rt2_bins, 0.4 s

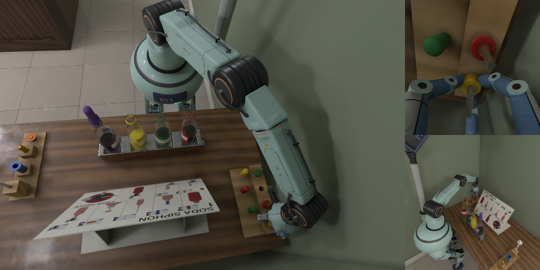R 599 324 45, 7 4 -100, 26 96 6, 24, tips 0 -22 145, 17 9 145, -16 8 145. Base. Camera 613 -6 811, -43 15 -89, 12 99 10

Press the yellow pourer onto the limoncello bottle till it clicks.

0 128 126 153 130 121 131 240 128 128 128 128 128 128 128 128 128 128 128 128
